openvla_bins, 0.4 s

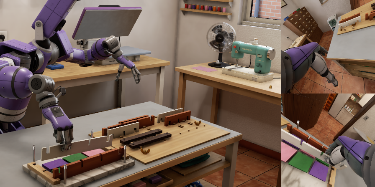R -260 178 1366, -3 96 28, 68 23 -69, 1, tips 16 39 124, 24 55 126, 7 55 125, -10 42 56. L -75 -73 2224, -5 96 27, -98 -10 19, 96, tips 15 12 123, 21 -106 124, 4 -106 125, -13 -107 122. Base. Camera 654, 4 -96 -27

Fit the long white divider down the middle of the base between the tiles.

128 136 131 126 127 121 1 128 128 128 128 128 128 128 128 128 128 128 128 128 128 128 128 128 128 255 128 128 128 128 128 128 128 128 128 128 128 128 128 128 128
